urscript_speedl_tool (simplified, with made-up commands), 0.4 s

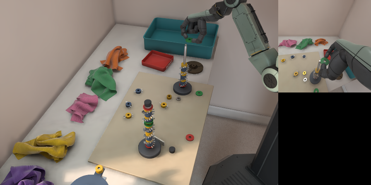R 193 663 1048, -31 93 -22, -59 0 81, 16, tips 22 31 129, 23 79 131, 8 54 76, -13 51 67. Camera 960, -3 68 73, 100 5 0

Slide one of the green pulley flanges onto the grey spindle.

speedl(in_tool([0.033, 0.005, 0.026, -0.06, 0.04, 0.05]), a=5)
rq_move(252)
set_thumb([0.000, 0.000, 0.000])
set_index([0.000, 0.000, 0.000])
set_middle([0.000, 0.000, 0.000])
set_ring([0.000, 0.000, 0.000])
